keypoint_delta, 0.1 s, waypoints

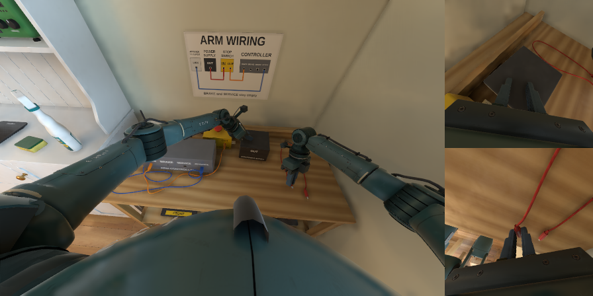R 286 559 307, -1 94 -35, 86 18 48, 12. L 130 506 532, 66 71 25, 35 1 -94, 30. Base. Camera 612, 0 75 66, 100 0 0

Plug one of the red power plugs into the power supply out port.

R472492498522513538491507541 L499506499498501505501500497 B500500500
